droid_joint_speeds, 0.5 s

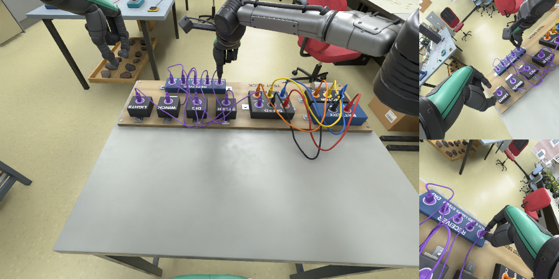R joints 108 11 -105 55 76 -58 52, 715 -32 74, -1 0 -100, 100 1 -1, 0, tips 15 38 124, 16 53 125, 7 44 65, -10 40 58, -21 40 53. L joints 123 59 -97 104 89 -67 33, 561 196 203, -4 -6 -100, -97 26 2, 13, tips 15 -27 124, 15 -67 125, 7 -43 74, -10 -40 66, -22 -39 59. Torso joints 199. Base. Head 0 40. Camera 161 0 401, 64 0 -77, 0 -100 0

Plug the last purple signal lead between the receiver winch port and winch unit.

[-0.03, 0.00, -0.01, 0.00, -0.02, 0.02, 0.01, 1.00, 0.000, 0.000, 0.000, 0.000, 0.000, 0.000, 0.000, 0.002, -0.003, -0.002, 0.002, -0.001, -0.001, 0.002, -0.003, 0.00, -0.01, 0.00, -0.01, 0.00, 0.00, 0.00, 0.87, 0.000, 0.000, 0.000, 0.000, 0.000, 0.000, 0.000, 0.000, 0.000, 0.000, 0.000, 0.000, 0.000, 0.000, 0.000, 0.000, 0.000, 0.000, 0.000, 0.00, 0.00]
